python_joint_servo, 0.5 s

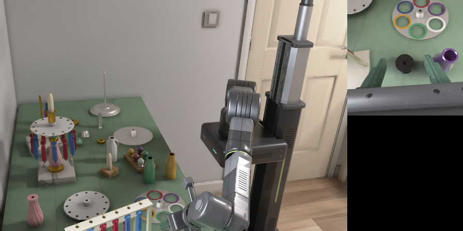R joints -64 81 28 -28 107 -39, 481 496 95, 16 -69 -71, -97 -23 0, 66. Torso joints 449. Base. Camera 785 1353 867, -28 -86 -43, -96 29 6
arm.servo_j([-1.112, 1.406, 0.494, -0.491, 1.861, -0.681])
arm.gripper.move(0.066)
torso.move(0.449)
base.move(0.000, 0.000, 0.000)

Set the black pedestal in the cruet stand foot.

arm.servo_j([-1.094, 1.436, 0.551, -0.491, 1.776, -0.654])
